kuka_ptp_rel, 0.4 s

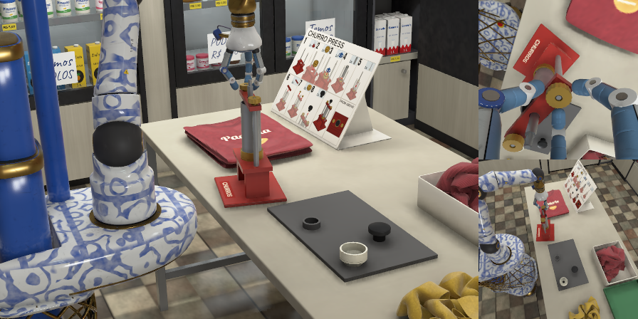R joints -73 23 -57 90 19 78 17, 446 219 275, 1 0 -100, 100 -7 1, 37, tips 0 -27 146, 23 13 146, -22 13 146. Torso joints 396. Camera -276 -1585 851, 33 87 -37, 93 -37 -4

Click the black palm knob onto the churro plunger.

PTP_REL {A1 1.15, A2 -1.05, A3 -1.50, A4 -8.28, A5 -0.92, A6 8.79, A7 -2.15}
GRIP(61.1)
SET_thumb({thumb_x 0.0, thumb_y -11.8, thumb_z 0.0})
SET_index({index_x 9.9, index_y 5.6, index_z 0.0})
SET_middle({middle_x -10.7, middle_y 6.0, middle_z 0.0})
